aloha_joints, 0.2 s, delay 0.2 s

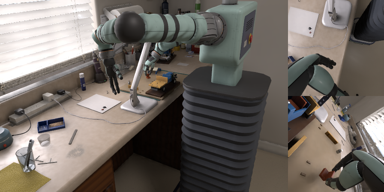R joints 48 51 -66 85 93 -37 -27, 510 -172 53, 19 -1 -98, 39 92 7, 9, tips 13 23 105, 13 53 106, 6 37 56. L joints 68 89 -76 113 134 -114 45, 300 398 232, -71 41 -57, -49 29 82, 81, tips 13 10 103, 18 -89 104, 3 -90 105. Torso joints 408. Base. Camera -273 1112 612, 49 -76 -43, -85 -52 -4
[1.179, 1.551, -1.318, 1.966, 2.344, -1.987, 0.794, 1.00, 0.013, 0.010, 0.103, 0.018, -0.089, 0.104, 0.003, -0.090, 0.105, 0.842, 0.895, -1.157, 1.483, 1.628, -0.641, -0.479, 0.12, 0.013, 0.023, 0.105, 0.013, 0.053, 0.106, 0.006, 0.037, 0.056, 0.408, 0.000, 0.000, 0.000]

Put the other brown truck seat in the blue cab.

[1.179, 1.551, -1.318, 1.966, 2.344, -1.987, 0.794, 1.00, 0.013, 0.010, 0.103, 0.018, -0.089, 0.104, 0.003, -0.090, 0.105, 0.847, 0.839, -1.022, 1.239, 2.243, -1.166, -1.242, 0.00, 0.014, 0.032, 0.103, 0.014, 0.044, 0.103, 0.006, 0.037, 0.054, 0.408, 0.000, 0.000, 0.000]
